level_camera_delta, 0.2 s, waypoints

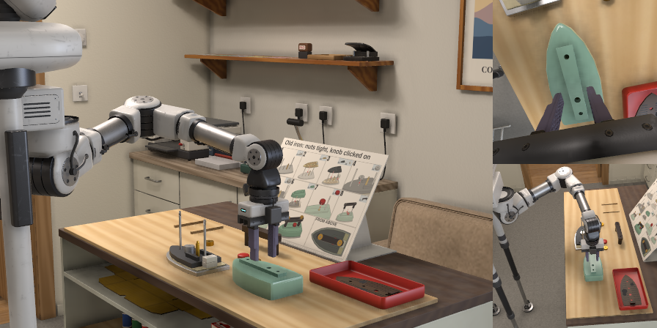R 37 493 1659, -1 100 -1, 80 1 60, 40. Base. Camera 580, 0 17 99, 100 0 0

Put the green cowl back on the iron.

R500500500500500500500 B500500500
